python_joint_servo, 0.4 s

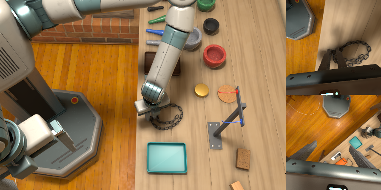R joints 128 13 -93 86 -53 98 -105, 522 14 1290, 0 0 -100, 0 100 0, 128. L joints -64 128 19 121 75 -40 49, 447 394 792, 1 0 -100, 29 96 0, 20. Torso joints 711. Camera 724 117 1862, -32 27 -91, 61 79 1
right.servo_j([2.234, 0.220, -1.627, 1.502, -0.931, 1.702, -1.833])
right.gripper.move(0.128)
left.servo_j([-1.123, 2.229, 0.338, 2.119, 1.309, -0.693, 0.863])
left.gripper.move(0.020)
torso.move(0.711)

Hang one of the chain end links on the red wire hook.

right.servo_j([2.234, 0.219, -1.627, 1.500, -0.931, 1.703, -1.834])
left.servo_j([-1.123, 2.231, 0.338, 2.119, 1.311, -0.692, 0.863])
left.gripper.move(0.000)
